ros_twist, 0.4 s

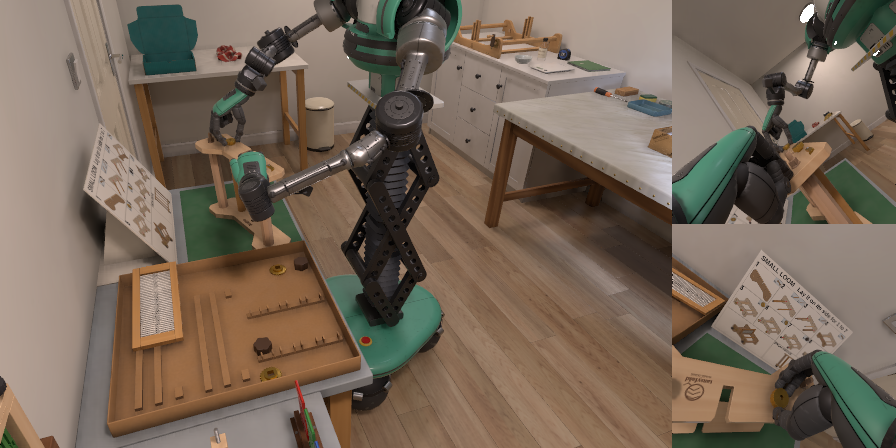R 455 11 249, -2 -1 -100, 100 -4 -2, 19, tips 12 31 124, 24 66 125, 5 65 125, -10 43 56, -22 42 51. L 427 242 238, -7 -72 -69, 5 68 -73, 0, tips 21 -44 81, 17 -48 124, 6 -43 75, -10 -40 66, -23 -39 59. Base. Camera 565 1252 750, -27 -80 -54, -95 32 0

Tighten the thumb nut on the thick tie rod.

right_twist: {linear: {x: 0.000, y: 0.000, z: 0.000}, angular: {x: 0.00, y: 0.00, z: 0.00}}
right_gripper: {position: 0.031}
right_thumb: {thumb_x: 0.001, thumb_y: -0.024, thumb_z: 0.001}
right_index: {index_x: 0.002, index_y: 0.017, index_z: 0.001}
right_middle: {middle_x: -0.001, middle_y: 0.016, middle_z: 0.001}
right_ring: {ring_x: 0.000, ring_y: 0.000, ring_z: 0.000}
right_little: {little_x: 0.000, little_y: 0.000, little_z: 0.000}
left_twist: {linear: {x: 0.000, y: 0.000, z: 0.000}, angular: {x: 0.00, y: 0.00, z: 0.00}}
left_gripper: {position: 0.000}
left_thumb: {thumb_x: 0.000, thumb_y: 0.000, thumb_z: 0.000}
left_index: {index_x: 0.000, index_y: 0.000, index_z: 0.000}
left_middle: {middle_x: 0.000, middle_y: 0.000, middle_z: 0.000}
left_ring: {ring_x: 0.000, ring_y: 0.000, ring_z: 0.000}
left_little: {little_x: 0.000, little_y: 0.000, little_z: 0.000}
cmd_vel: {linear: {x: 0.000, y: 0.000}, angular: {z: 0.000}}
